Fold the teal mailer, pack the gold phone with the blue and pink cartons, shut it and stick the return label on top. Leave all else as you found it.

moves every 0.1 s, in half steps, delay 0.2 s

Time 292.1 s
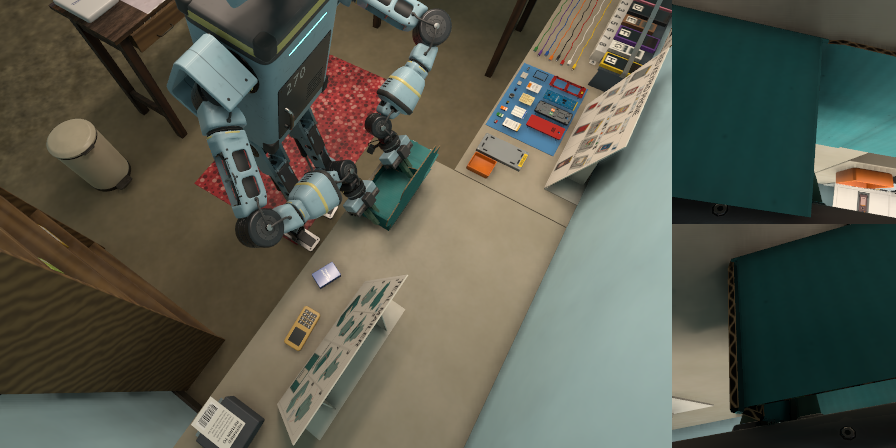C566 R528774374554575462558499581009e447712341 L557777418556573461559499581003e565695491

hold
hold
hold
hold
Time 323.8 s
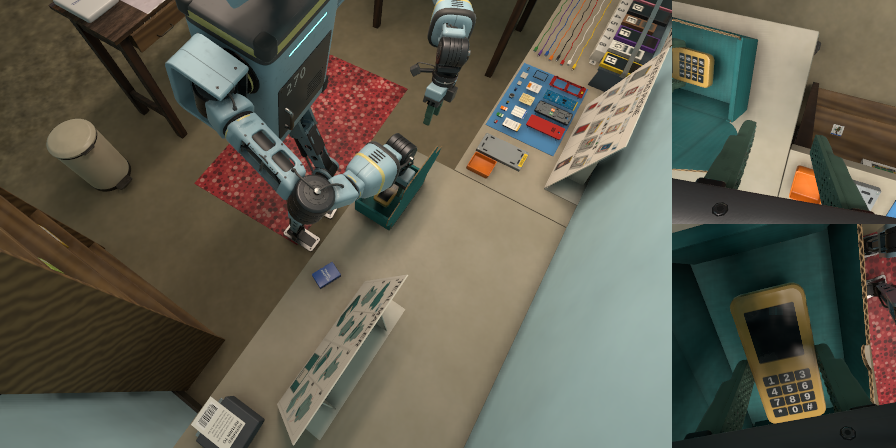C566 R538772399499600500419500558056e480696353 L567735444492598480557521579050e572682531

R500520500
hold
hold
R500504500499500499510 L500500500500500500530
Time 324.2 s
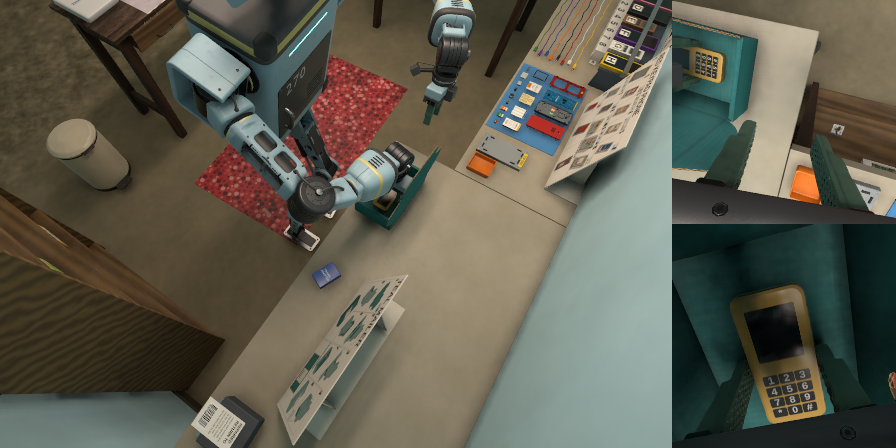C566 R538777399500600500419500558056e480699354 L567735444492598480557521579050e571682531

L500500500
hold
hold
R500492500
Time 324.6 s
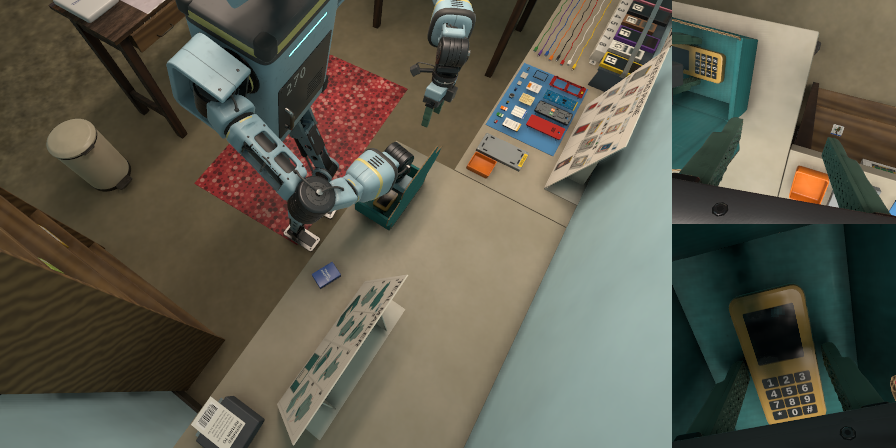C566 R538778399500600499419501558066e480700354 L567735444492598480557521579080e572682531

R500460500e502474490
R500424500e502454482
R501400499e501446477
R495398494501506501500e497448476
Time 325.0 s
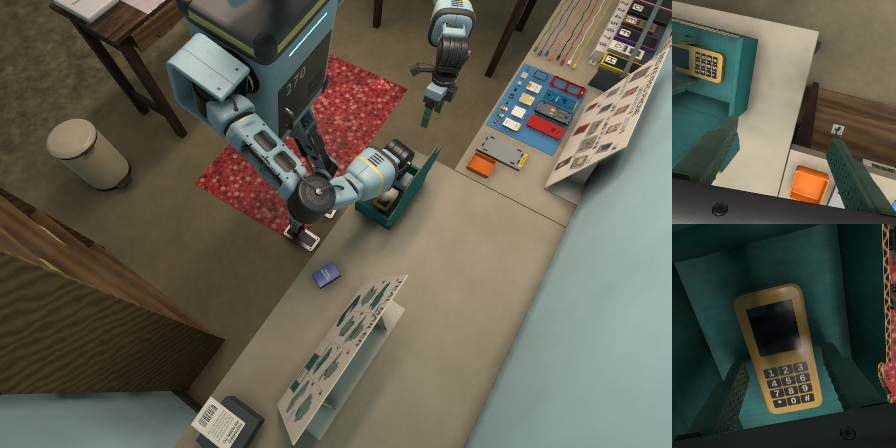C566 R538769399501600499419501558066e480694352 L567735444493598480557521579080e571681531

R473410470501528501500
R445428439500552500500
R422458414500572500500
R408482402501584501500 L493502493500496500500
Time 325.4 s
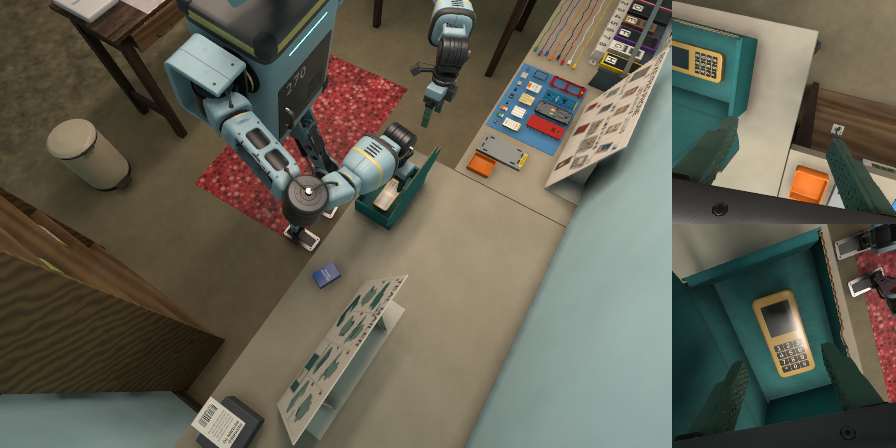C566 R532749393501600499432501573066e473685343 L567735444492598480557521579080e571682531

R404494398501590501500e377490439 L468510467504480502500
R405494395499592501500e372484451 L436520439508462500500
R407494392499594501500e370484464 L421524425510452502500
R410494390500596500500e368484477 L419522422510450502500
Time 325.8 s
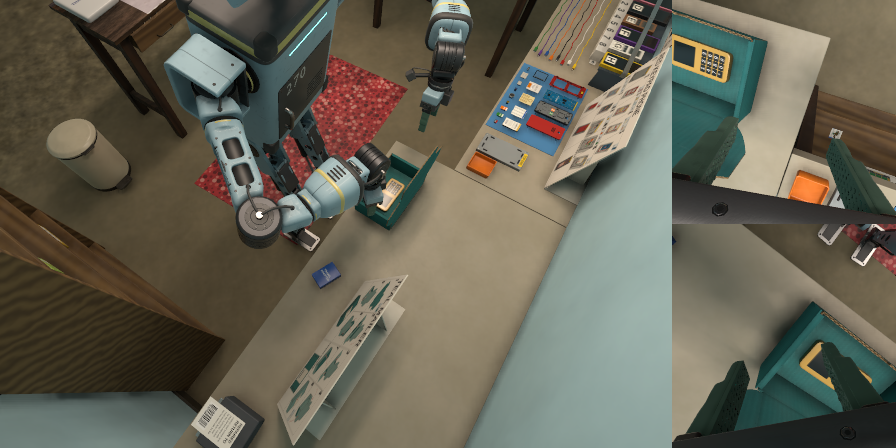C566 R512747371501600500491500600066e447682330 L560738437494598482545518588080e572684523

R415496388501596501500e376482488 L419526425510450502500
R421496386501596501500e387478497 L420522427508452500500
R426496380499600501500 L420522427508452500500
R429498378499602501500 L419526425510450502500
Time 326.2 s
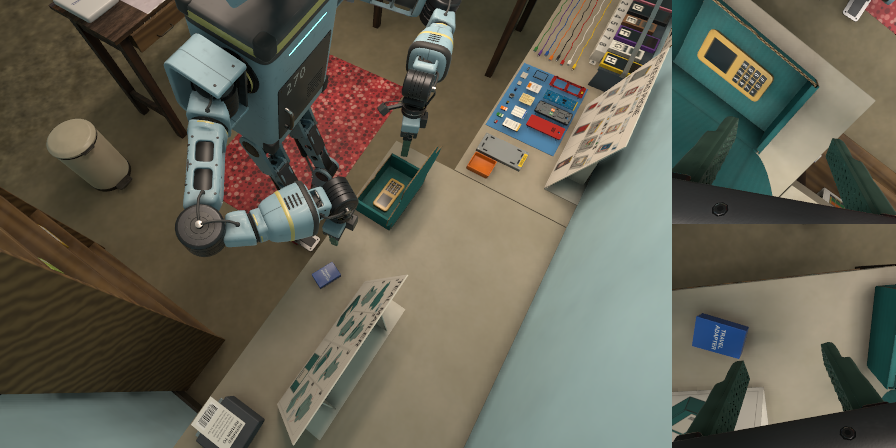C566 R493745346501600500560499580066e419678327 L543742421499599488509512599080e569688499

R434496376499602501500 L420522424508450500500
R434500376499604501500 L419524425508452500500
R434500376499604501500 L420522427507452502500e434516403
R435498375497602500500 L424520431507456502500e430512415
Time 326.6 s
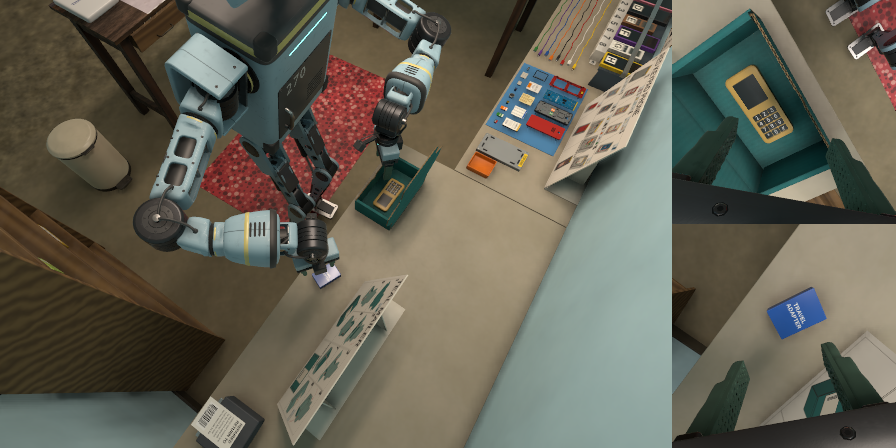C566 R478745320500600500599500514066e403675329 L526748404501600496473504596080e558694475

R437498377497602500500 L454512458504472502500e454506450
R440498387500594500500 L484504488
R464500433500558500500 L501502501
R490500480499520501500
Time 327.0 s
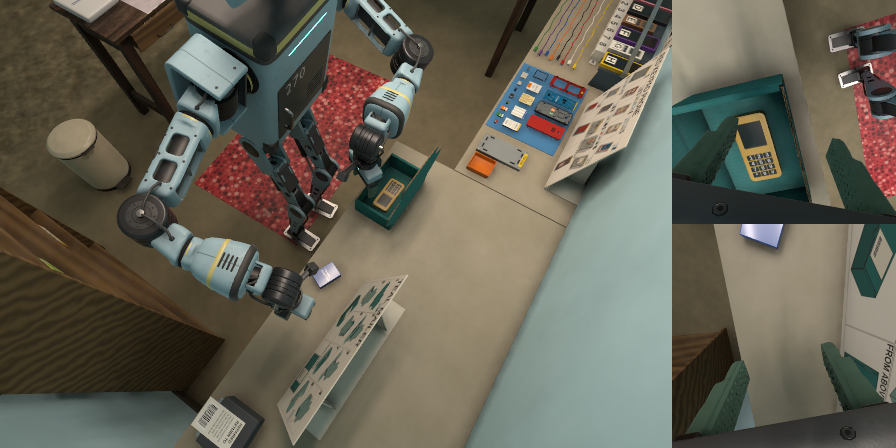C566 R464744293501600501581500441066e399673330 L515751394500600500452500588080e548695463

hold
hold
R500500500
hold
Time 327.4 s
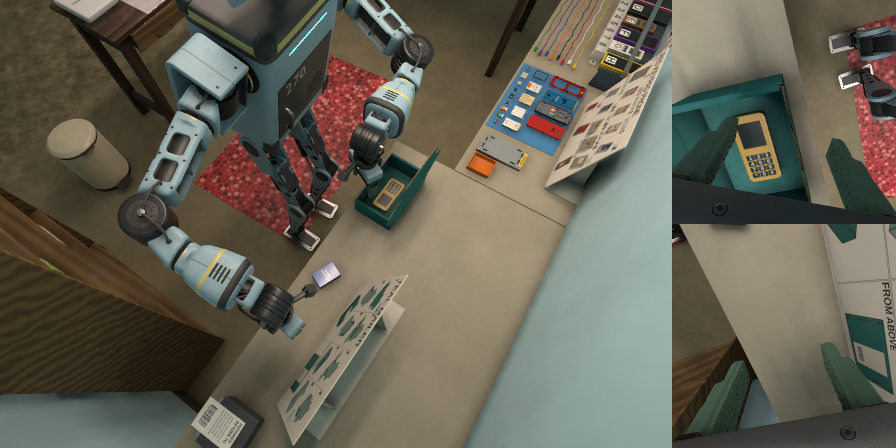C566 R463744290500600500575500434066e399674330 L515751395500600500453500588080e548695464

hold
L500498500
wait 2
L500500500
hold
B500499500
B500497501
B500493501
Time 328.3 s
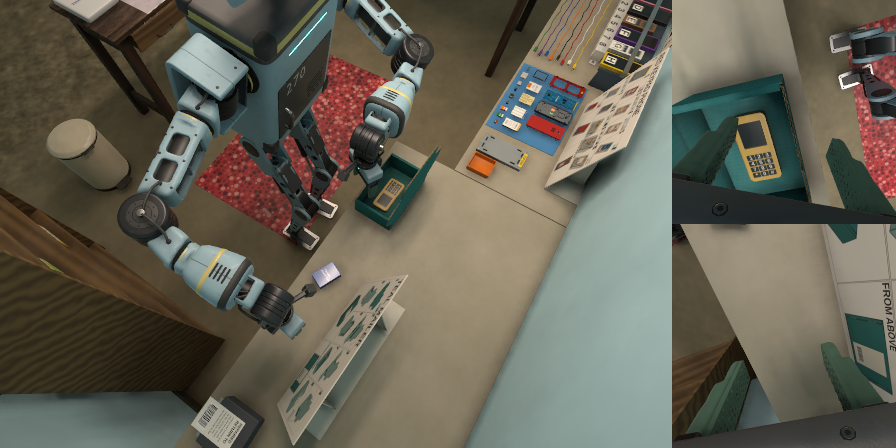C566 R463744290500600500576500435066e399674330 L515751395500600500453500588080e548695463

B500489502
B500485502
B499481503
B499478503
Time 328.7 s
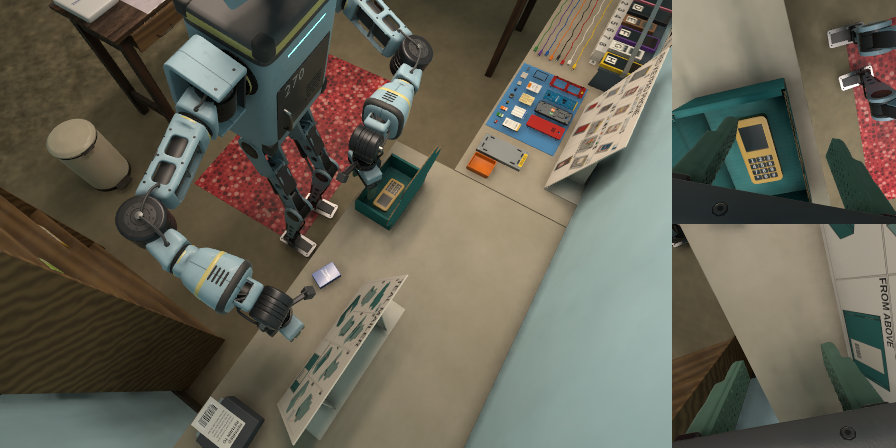C566 R462744287500600500576500435066e397674326 L514751392500600500452500588080e546695460

B500475504
B500472504
B499470505
B499468505
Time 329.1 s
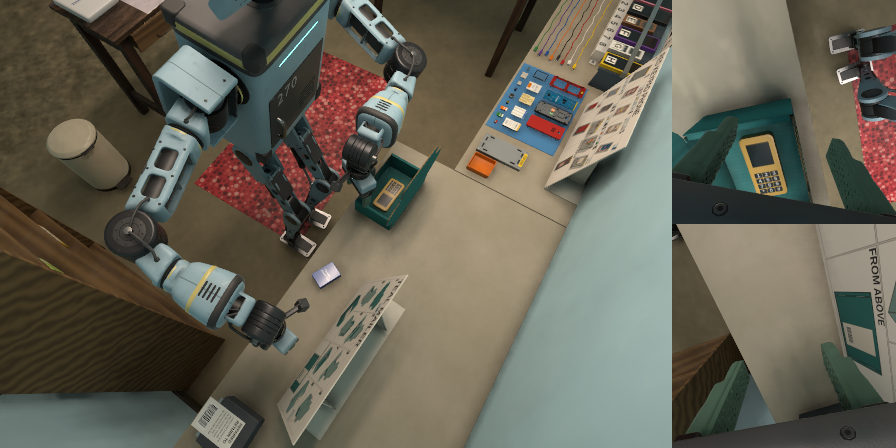C566 R458744279500600500577500436066e393674316 L509751384500600500451500587080e540695452

B500466505
B500464505
B499463506
B499462506
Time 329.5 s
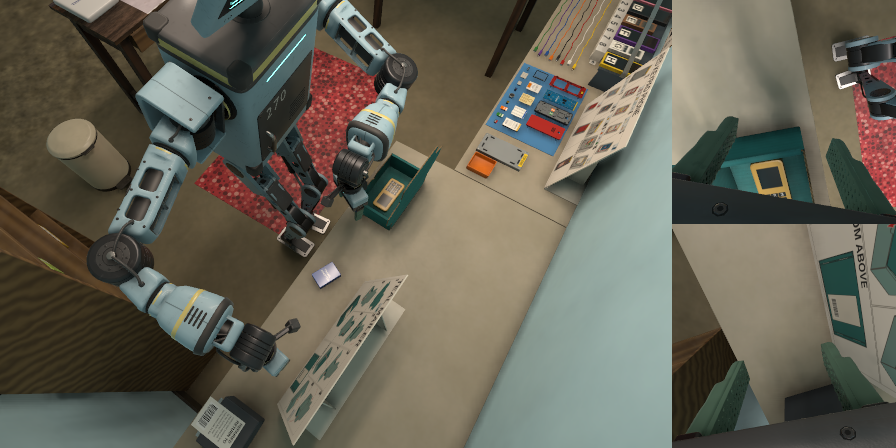C566 R454744267500600500578500437066e388674303 L503751373500600500450500587080e533695441

B499461506
B500461506
B500462506
B500463506
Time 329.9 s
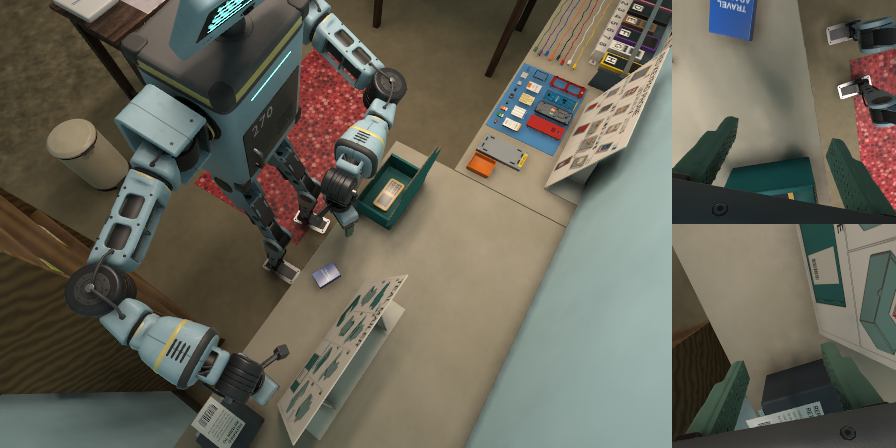C566 R448744252500600500579500438066e382674287 L495751359500600500449500586080e524695428

B499464506
B499465506
B499467505
B500469504
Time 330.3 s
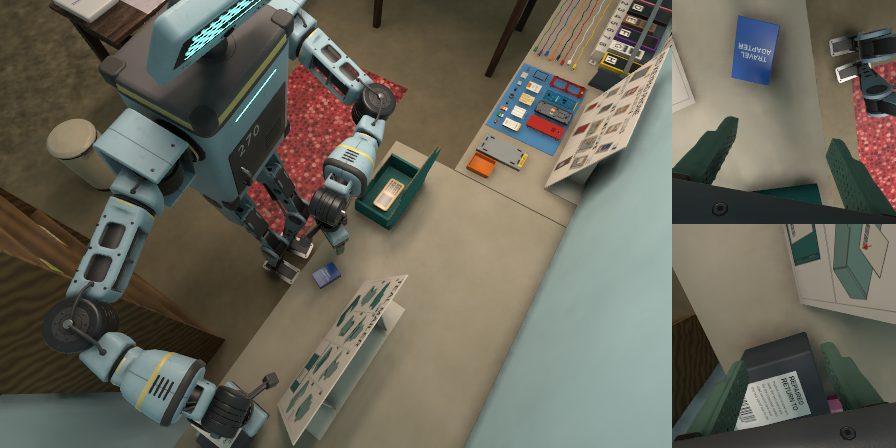C566 R444744238500600500580500440066e377674273 L489751346500600500447500585080e516695416

B500472504
B500475504
B499478504
B499481503
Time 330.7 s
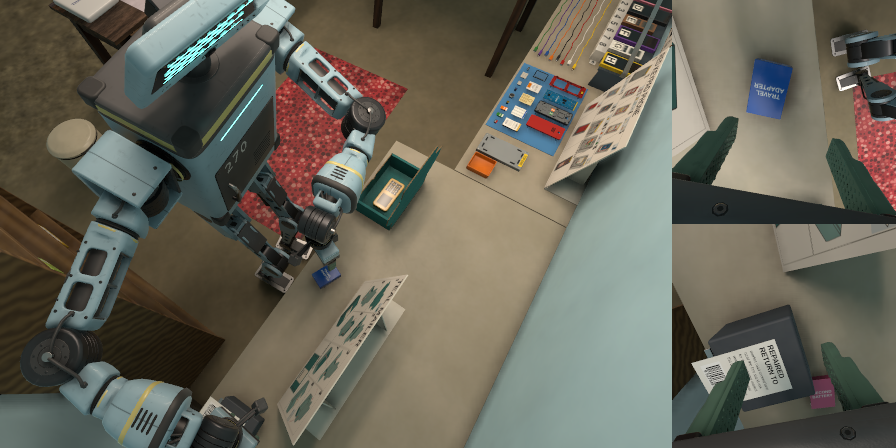C566 R440745227500600500581500441066e373674261 L484751335500600500446500584080e510695406

B500484503
B500488502
B500491501
hold
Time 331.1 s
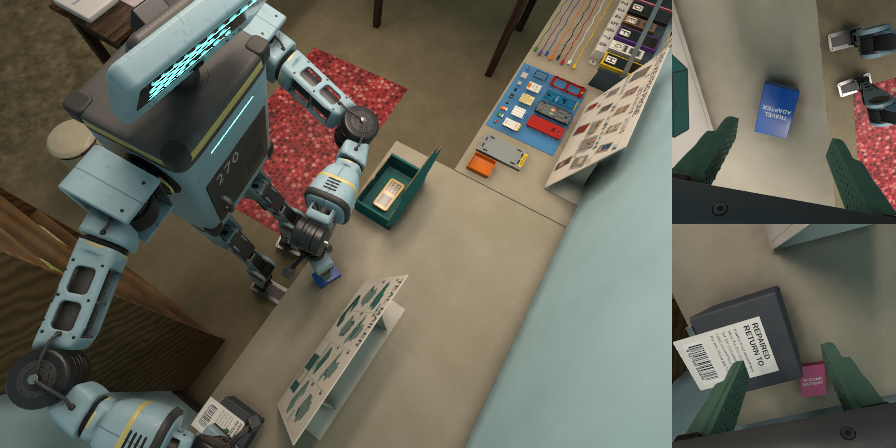C566 R438744220500600500581500442066e370674254 L480751329500600500445500584080e507695400

hold
hold
hold
hold
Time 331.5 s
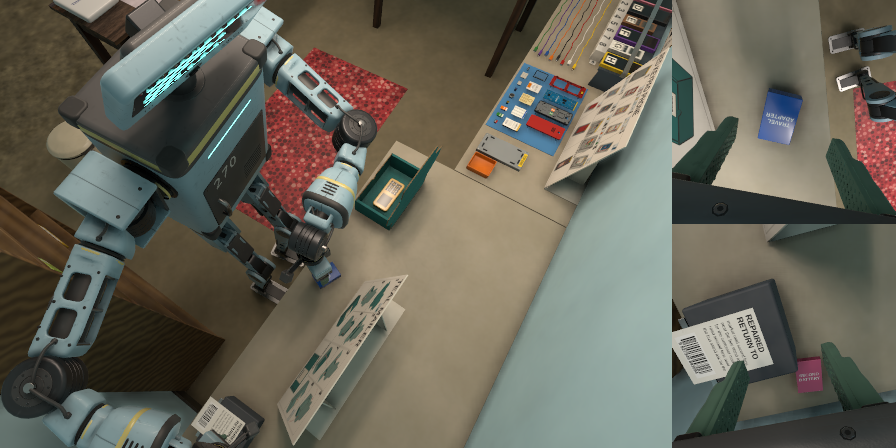C566 R437744219500600500581500442066e370674253 L480751328500600500445500584080e507695399

hold
R483512465498504501505
R467524430495508504500
R460530415494510505500
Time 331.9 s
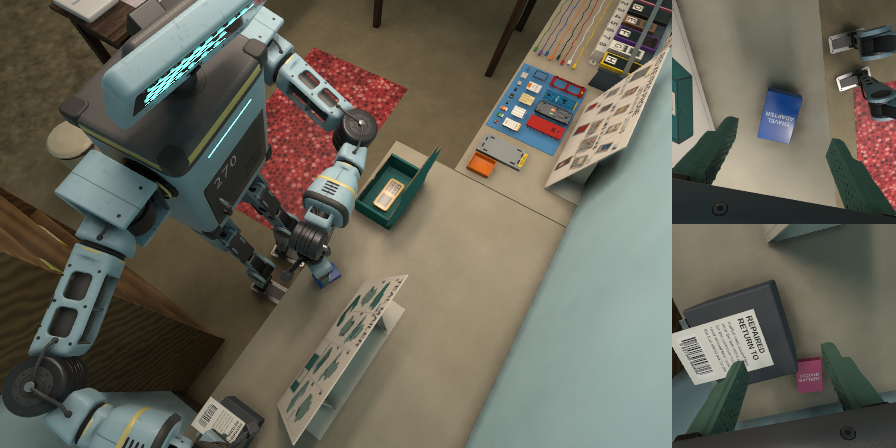C566 R437745218500600500581500442066e370674253 L480751328500600500445500584080e507695399

R463532418494510505500 L503506500
R467546430495510504500 L511536504
R475562446497506502500 L520568510500502500500
R483574465497502502500 L522582513
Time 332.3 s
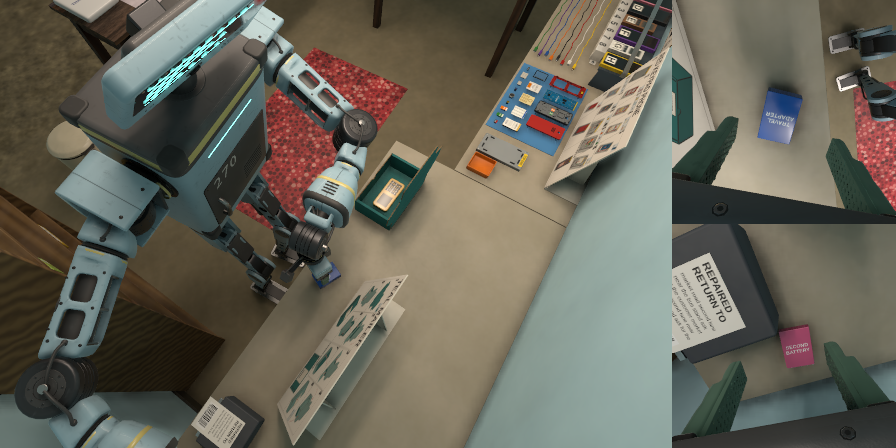C566 R429752200497600496576500435071e377678252 L480752328500600499445500584080e506697400

R490578480 L521578512500502500500
R493576490 L516570508
R495568494 L509560506e490520503
R498558497 L504552502e489516498
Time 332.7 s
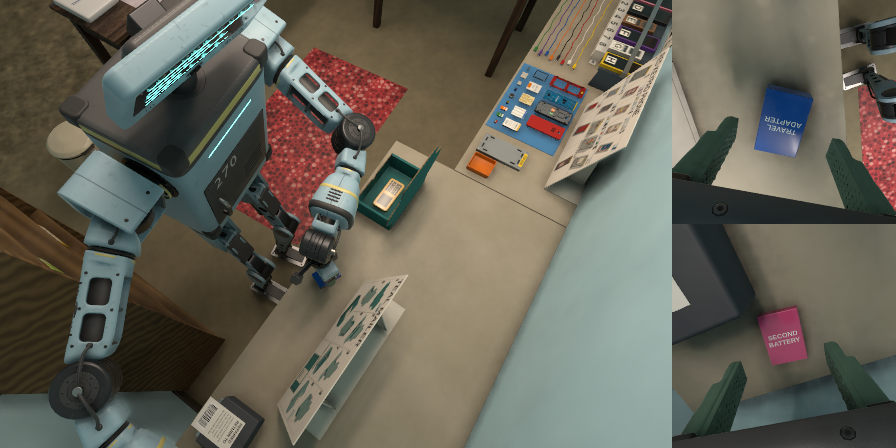C566 R425768193495600495575501434071e385686253 L485769330500600500446500584080e505705403

R496550498 L500546500e488516497
R497532500 L500528500e492512499
L500508500
hold
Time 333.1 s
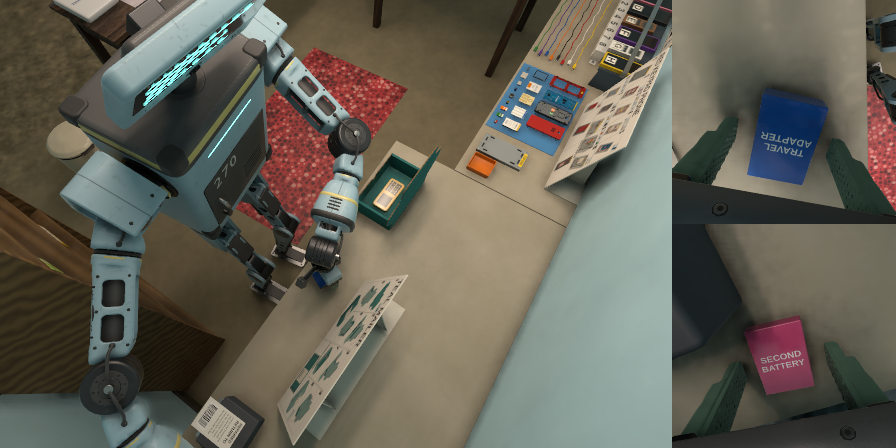C566 R425779193496600495575500434069e390692254 L486780331500600500446500584080e502708403

hold
hold
hold
hold
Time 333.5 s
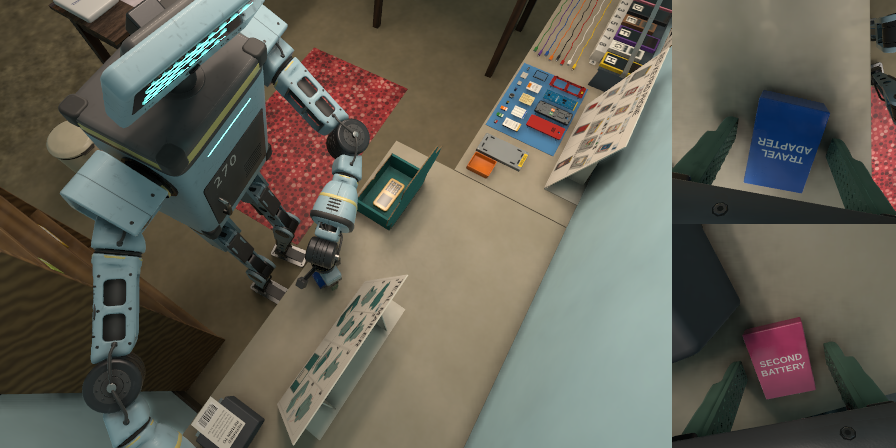C566 R425779193496600494575499434070e389691254 L485780331500600500446500584080e502708403

L502498496
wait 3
R500508500501500502460 L500500497500502500460
R500508500501500502460 L500500497500502500460
R500508500500500503460 L499500498500500500460
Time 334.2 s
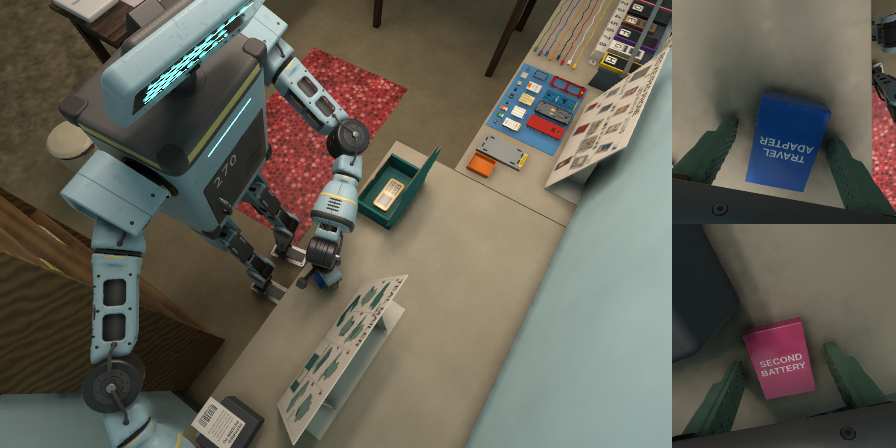C566 R425779193496600494575499434070e389691254 L486780331500600500446500584080e502708403

R498508501500500503460 L500502500502498499460
R498508501501500502460 L502502499502500499460
R498508501501500502490 L502502499500500500490
R498508501501500502490 L502502499500500500490
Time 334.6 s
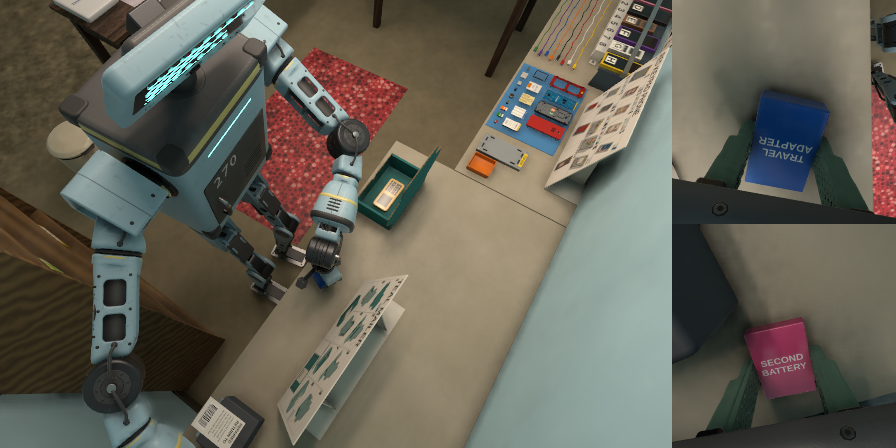C566 R425779192496600494575499434044e390691254 L486780331500600500446500584049e502708403

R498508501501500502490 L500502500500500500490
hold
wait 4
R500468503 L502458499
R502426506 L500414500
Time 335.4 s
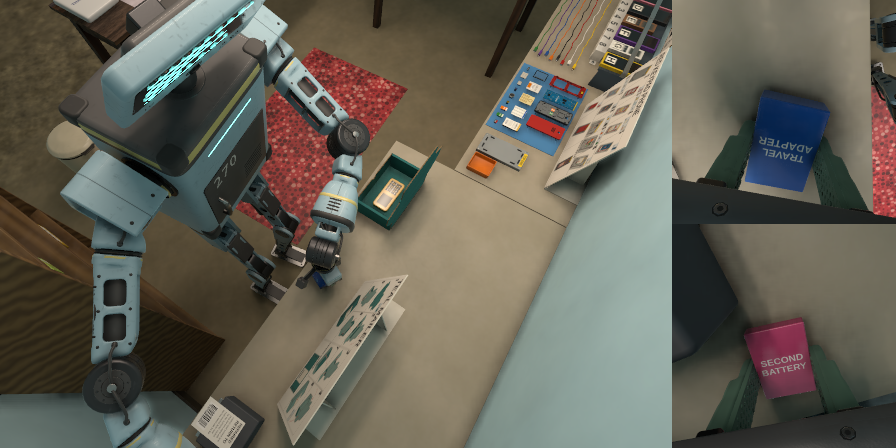C566 R425779192496600494575499434044e390692254 L486780331500600500447500585049e502708403

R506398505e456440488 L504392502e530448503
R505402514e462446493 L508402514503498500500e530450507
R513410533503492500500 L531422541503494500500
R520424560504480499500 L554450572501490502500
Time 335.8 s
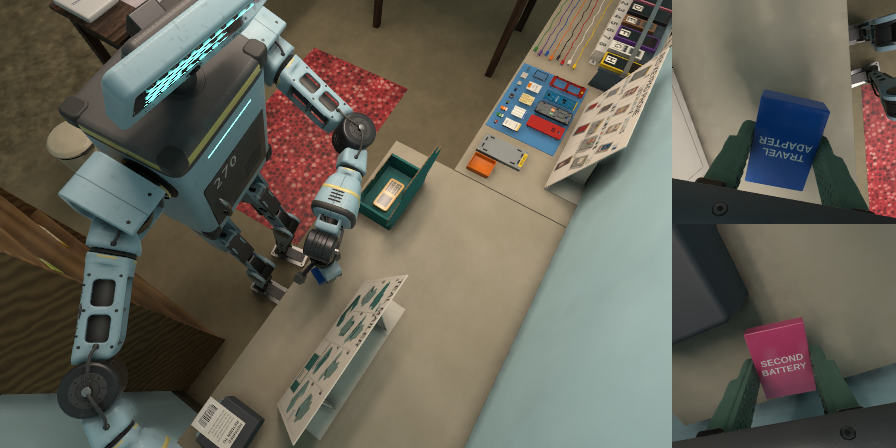C566 R426763194496600494575499434044e380680252 L486762331500600499447501585050e509699405

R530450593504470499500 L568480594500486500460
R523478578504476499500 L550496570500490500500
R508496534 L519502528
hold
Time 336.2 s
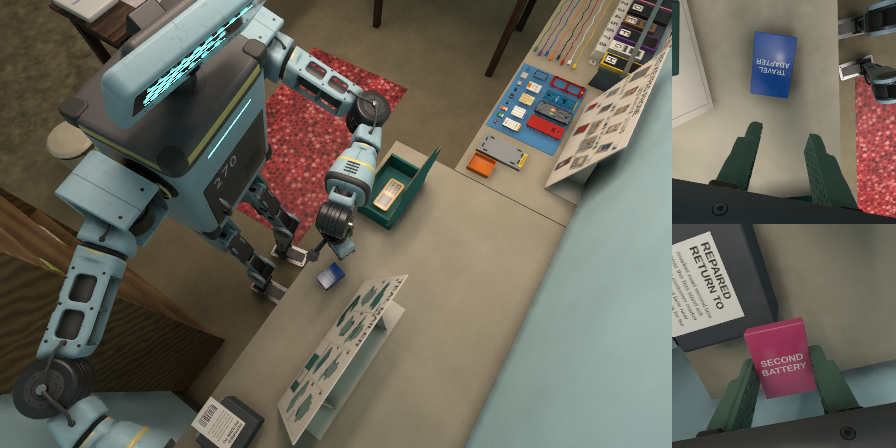C566 R430749208497600495585500447044e370675253 L498753347501600500440501580031e518697422

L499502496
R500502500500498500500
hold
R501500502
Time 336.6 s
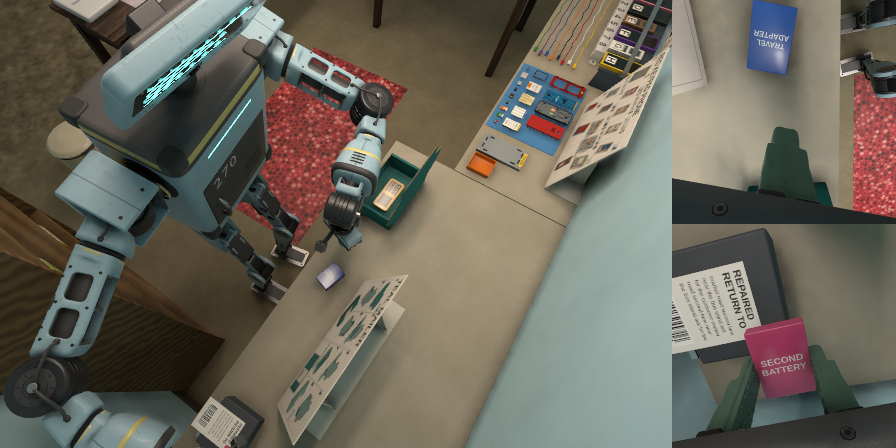C566 R430750210497600497585501448044e370675253 L498753348500600500440500580000e518697422

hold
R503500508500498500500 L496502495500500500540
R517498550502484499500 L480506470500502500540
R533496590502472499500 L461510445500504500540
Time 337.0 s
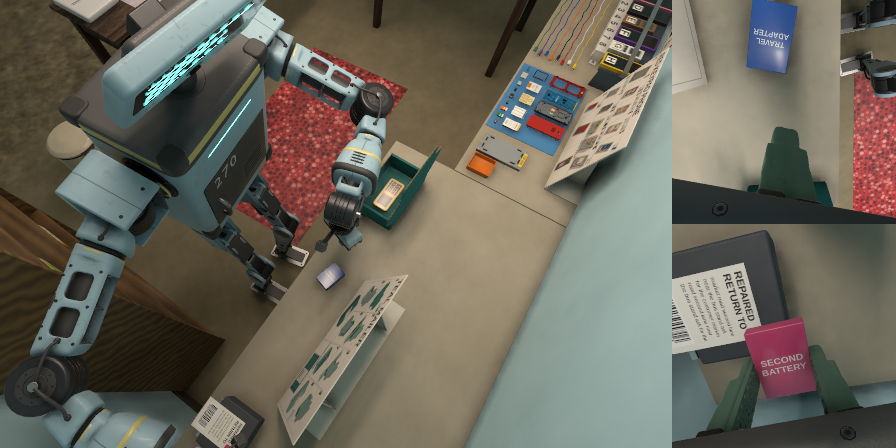C566 R431750210497600497586500449044e370674253 L499753348500600500440500580000e518697422

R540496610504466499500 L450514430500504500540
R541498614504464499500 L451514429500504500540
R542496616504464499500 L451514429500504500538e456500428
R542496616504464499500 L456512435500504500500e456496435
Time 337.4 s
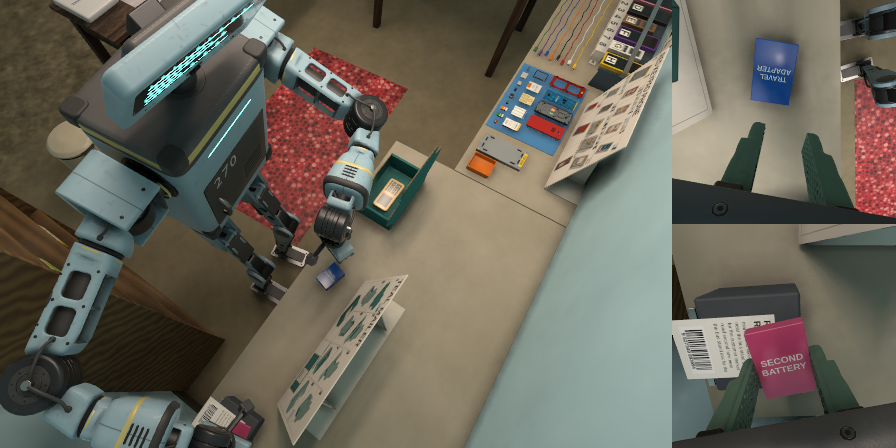C566 R438749230499600497595500468044e367674254 L490756336500600500442500581049e510699407

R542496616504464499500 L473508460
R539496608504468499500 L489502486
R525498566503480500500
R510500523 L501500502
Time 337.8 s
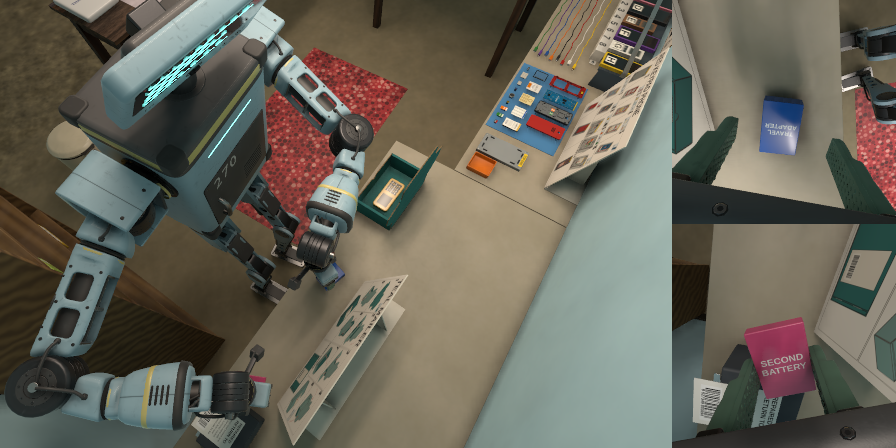C566 R447748255500600499600500495044e373676253 L483758325500600501443499583080e504698398

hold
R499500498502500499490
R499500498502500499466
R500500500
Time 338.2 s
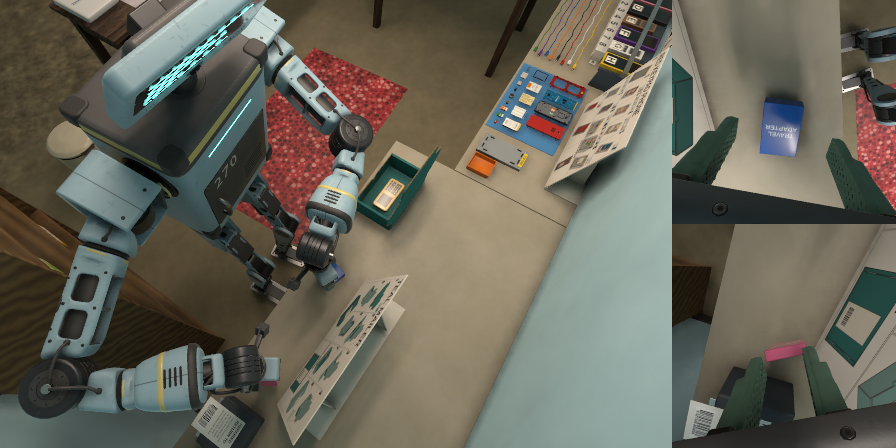C566 R449748261500600500600500501034e374677253 L483758325500600501443499582080e504698398

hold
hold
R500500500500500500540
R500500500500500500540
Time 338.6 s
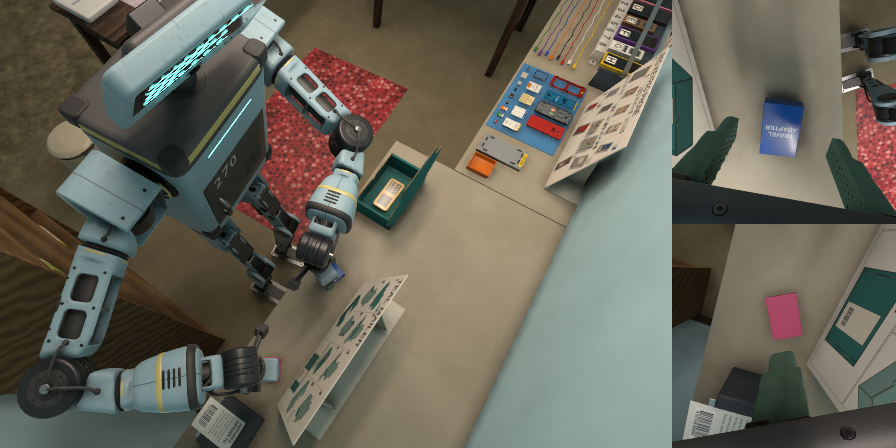C566 R449748261500600501600500501000e374677253 L483758325500600500443499582080e504698398

R500500500500500500540
R500500500500500500540
R500500500500500500539
hold
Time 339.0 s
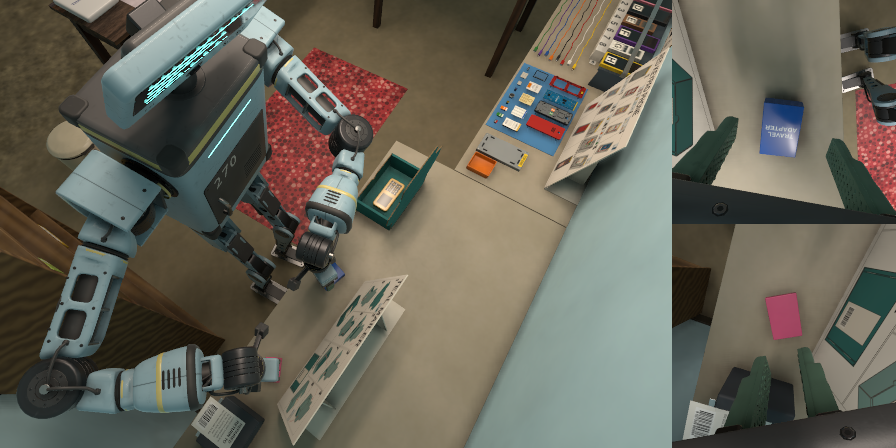C566 R449748261500600501600500501040e374677253 L483758325500600500443499582080e504698398

hold
hold
R500502500
R501534502500502500500
R502572506500506500500 L501502502
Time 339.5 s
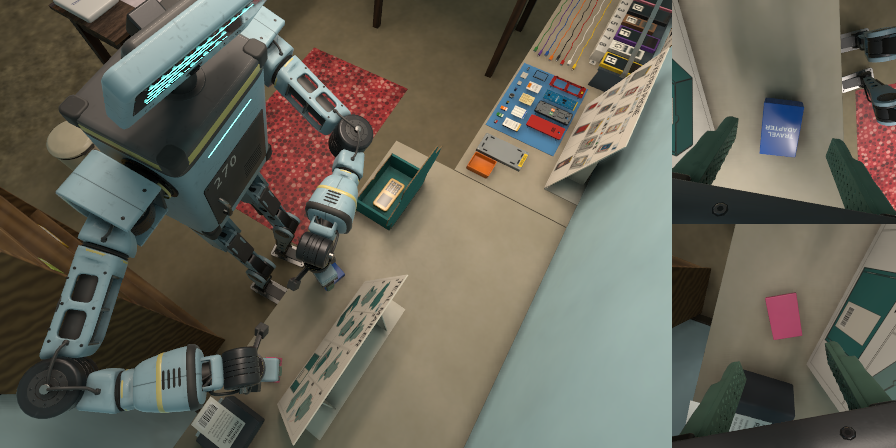C566 R449748261500600501600500501072e374677253 L483758325500600500443499582080e504698398

R503590508500508500500 L513530510500494500500
R503588508499508498500 L530562523500486500500
R502578506 L531578524500486500500
R501568504500502500500 L524574519499490498500
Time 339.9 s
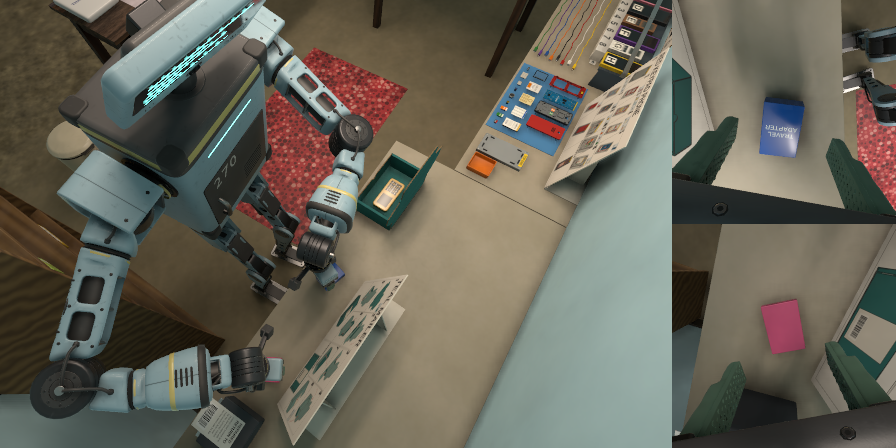C566 R449763262500600501600500496072e378683253 L485762327500600501441499581080e504702401

R501560502 L511564512499494498500
R497552500 L505556504e490520503
R497534500 L500536500e492510499
L500512500
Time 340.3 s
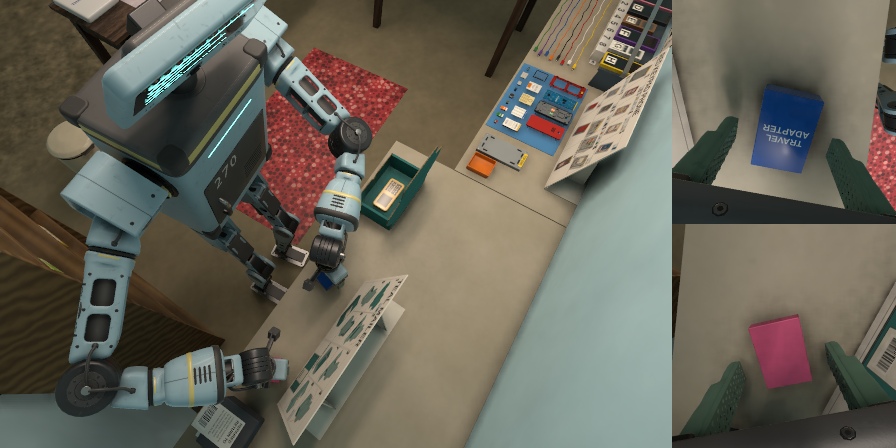C566 R450777262500600501600500495072e382688254 L489778330500600500435500576080e502708404

R500508500498500501500
hold
hold
R500506500501500502460 L502500499500500500460
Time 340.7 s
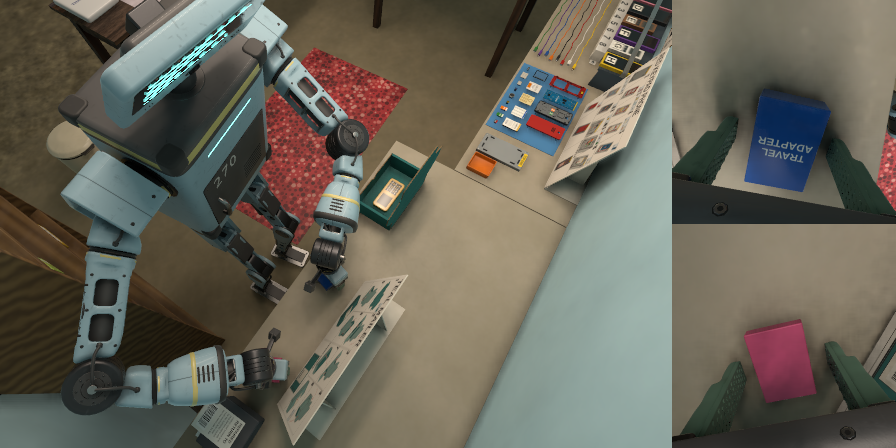C566 R450779262501600500600499495071e381689254 L489781331500600500435500576080e502709403

R500506500501500502460 L502500499500500500460
R500506500500500503460 L502500499500500500460
R498506501500500503460 L502500499500500500460
R498506501501500502490 L500500497500500500490
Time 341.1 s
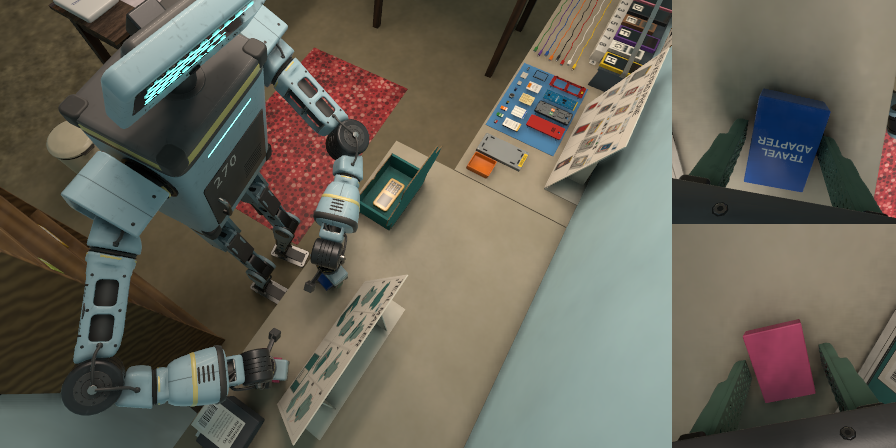C566 R450779262501600500600499494048e382689254 L489781331500600500435500576050e502709404

R498506501501500502490 L500500497500500500490
R498506501500500503490 L500500500500500500490
L500500500
hold
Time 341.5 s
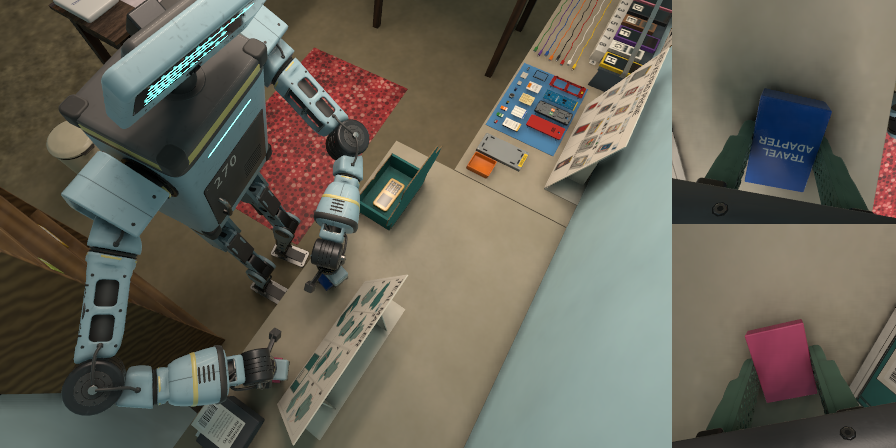C566 R450779262501600500600499494044e382689254 L489781330500600500435500576049e502709403

hold
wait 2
R495468504 L500458500
R494432509501498502500 L500414500
R508412524500492500500e488464494 L502392503e532450506
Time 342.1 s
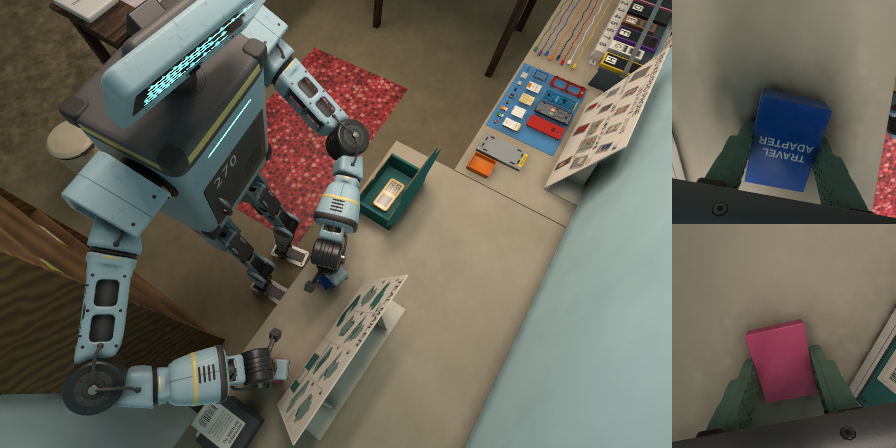C566 R449777263500600500600500494044e381688254 L489778331500600500435500576049e503708404

R522422549500482500500 L504402515501498502500e531452511
R541446571500472500500 L521422544501496502500e541466541
R555468589501464502500 L539446578501494502500e551480574
R562480599501462502500 L552476601500492500500e552492601
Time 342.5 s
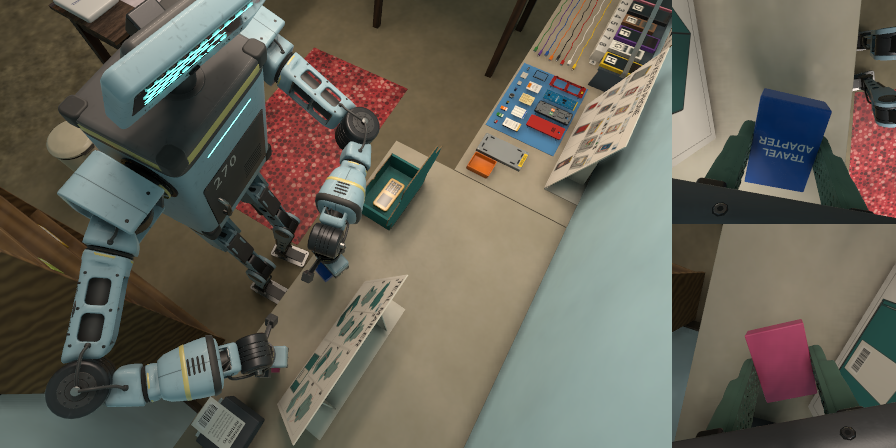C566 R454761272501600500600499507044e383683253 L491756335500600500434500576049e511698408

R565480599500462500500 L558494614500490500500e544498615
R565484596500462500500 L564506615501490502500e535498619
R565486596502464499500 L570510610501490502500e525496619
R568488597502466499500 L577508605501490502500e514490615
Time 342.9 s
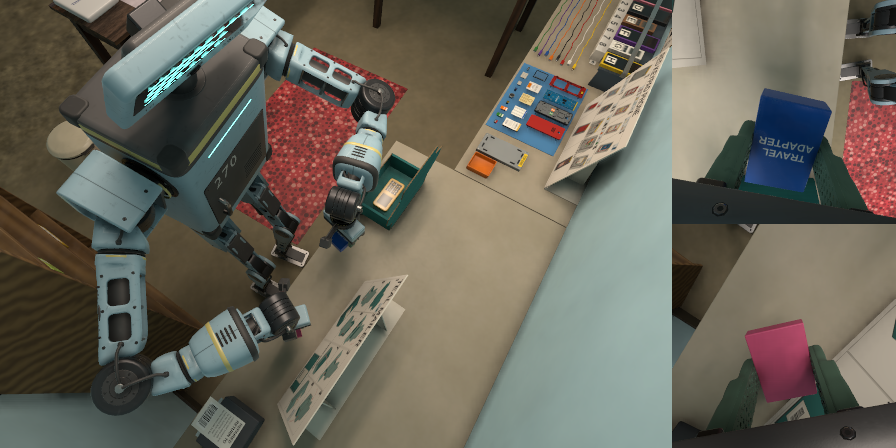C566 R467757294500600500593500536044e402689255 L503753358500600499429501571049e521697432

R568492597500468500500 L580508603501490502500e506488611
R567494595500470500500 L582510601500490500500e500486606
R567494595502470499500 L580512603502492499500e493484600
R568494594502470499500 L580508600502492499500e489482591
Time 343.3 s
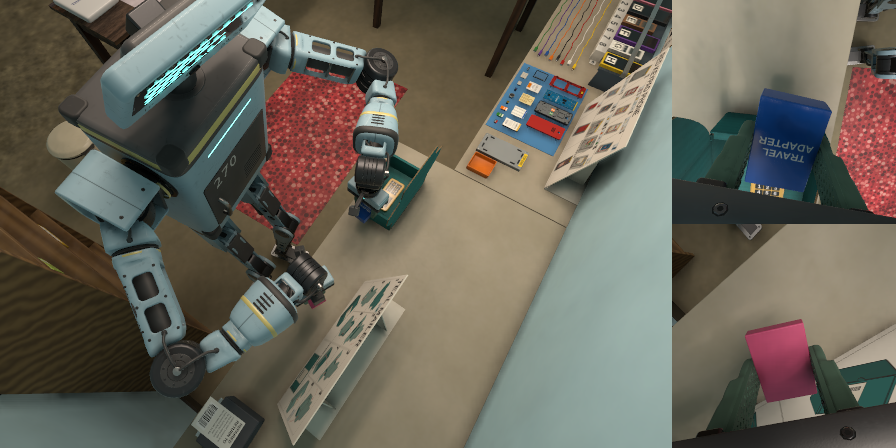C566 R482755315500600500582500557044e425693263 L520755381500600500424500565049e523695457

R570496595502472499500 L580508600500490500500e484482585
R568498594500472500500 L582510601500490500500e482482579
R570496593499472498500 L576506593500490500500
R568498594502472499500 L546504558
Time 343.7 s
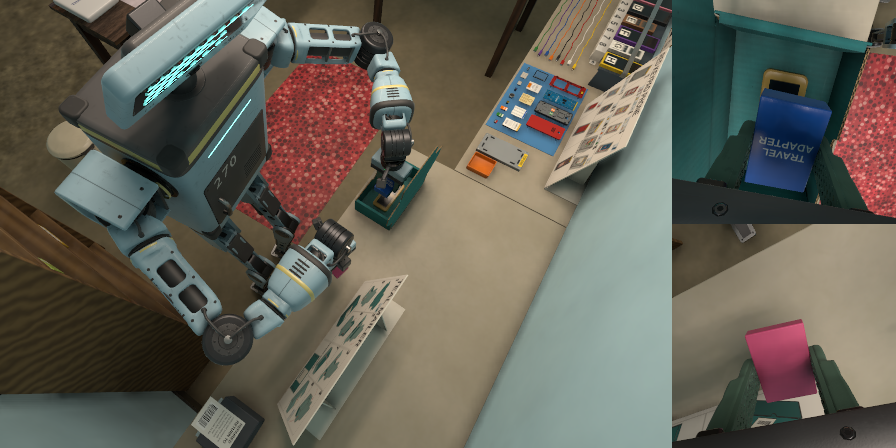C566 R497754335500600500567500574044e445694279 L538757403500600500420500560049e519691476

R565496586502474499500 L514502519
R540496553502484499500
R513498518500494497500 L499500498
hold
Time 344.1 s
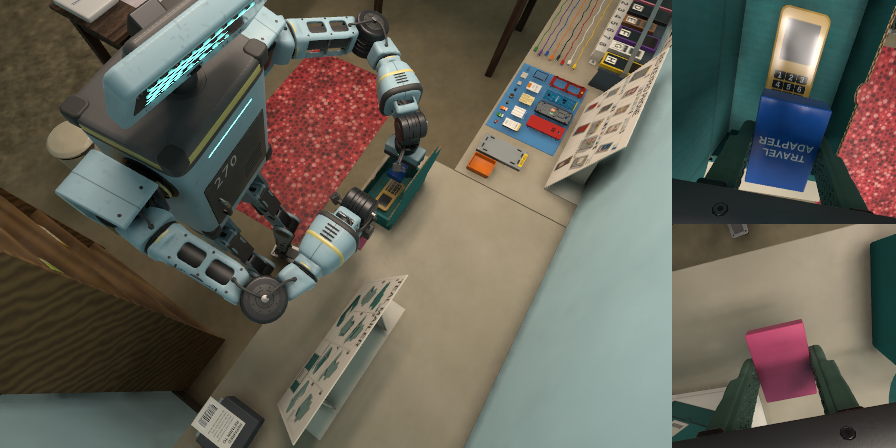C566 R510753353499600500553500585044e458694296 L544757411500600500419500558049e518689481

hold
hold
hold
hold
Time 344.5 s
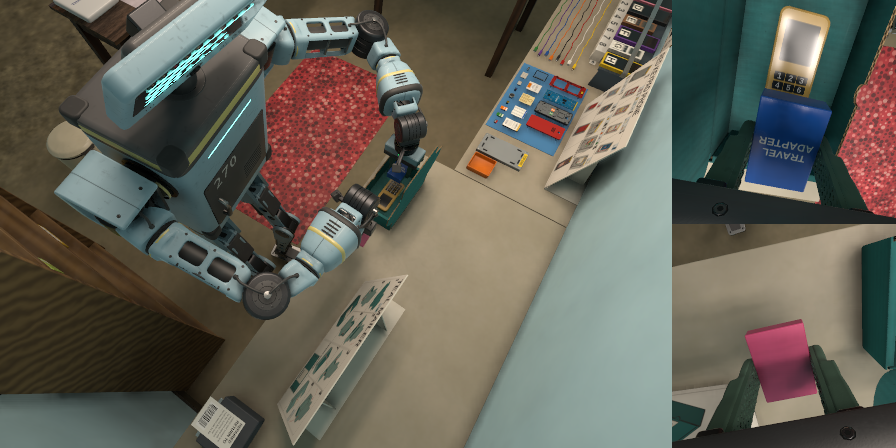C566 R510753353501600500553499585044e458694295 L544757410500600500419500558049e518689481

L498500501
hold
hold
hold
L500530500
